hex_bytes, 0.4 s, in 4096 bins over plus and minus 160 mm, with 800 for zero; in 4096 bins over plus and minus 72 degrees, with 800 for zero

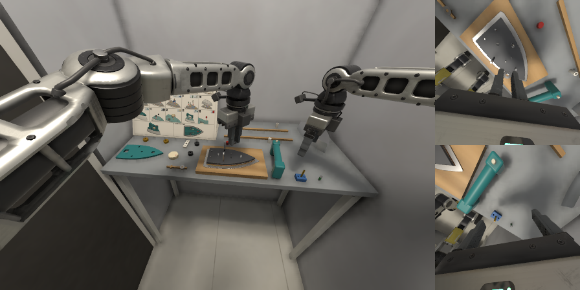R 307 301 386, 0 100 0, 72 0 70, 99. L 58 298 410, 0 100 -1, 82 1 57, 17. Base. Camera 413, 0 61 79, 100 0 0

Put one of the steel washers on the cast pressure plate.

8008008008008008001877549379BC8047F987DE2B800800800
